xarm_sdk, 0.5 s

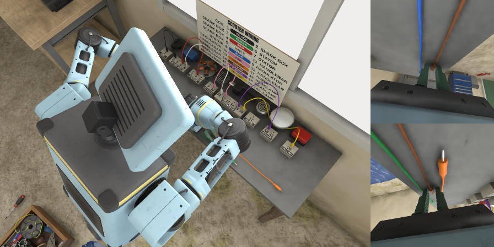R 413 -94 16, 0 -64 -77, 100 0 0, 18. L 414 409 16, 0 65 -76, -100 1 1, 18. Base. Camera 80 -401 1189, 23 35 -91, 70 -71 -10
right.set_servo_cartesian([412.8, -93.9, 15.6, 179.8, 40.1, 89.8])
right.set_gripper_position(136)
left.set_servo_cartesian([414.4, 409.4, 15.7, 179.6, 40.5, -90.8])
left.set_gripper_position(136)
base.move(0.0, 0.0, 0.0)

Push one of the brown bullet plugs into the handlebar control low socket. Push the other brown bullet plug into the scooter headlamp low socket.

right.set_servo_cartesian([413.0, -93.2, 13.6, 180.0, 39.9, 90.0])
right.set_gripper_position(0)
left.set_servo_cartesian([414.2, 409.6, 10.7, 179.2, 40.2, -91.1])
left.set_gripper_position(0)
base.move(0.0, 0.1, 0.0)
